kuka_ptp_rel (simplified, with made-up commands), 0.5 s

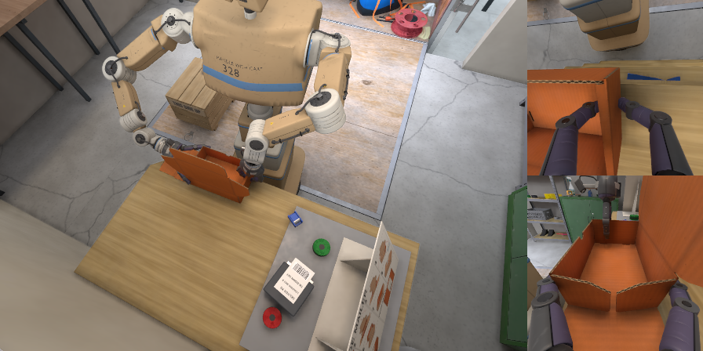R joints 56 53 -84 92 -21 34 136, 399 -134 912, 10 93 -34, 99 -11 0, 126, tips 0 -85 140, 0 83 142. L joints 103 10 -118 92 -53 13 78, 393 80 896, -2 -18 -98, 11 98 -18, 11, tips 0 11 144, 0 -17 144. Torso joints 518. Base. Camera 795 301 1833, -41 -16 -90, -29 96 -4

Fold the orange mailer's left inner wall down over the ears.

R: SET_thumb({thumb_x 0.0, thumb_y -5.6, thumb_z -3.0})
R: SET_index({index_x 0.0, index_y 6.3, index_z -3.7})
L: PTP_REL {A1 0.15, A2 -0.70, A3 -0.07, A4 -0.01, A5 -0.57, A6 -0.40, A7 0.66}
L: GRIP(0.0)
L: SET_thumb({thumb_x 0.0, thumb_y -4.2, thumb_z -2.1})
L: SET_index({index_x 0.0, index_y 6.5, index_z -2.0})
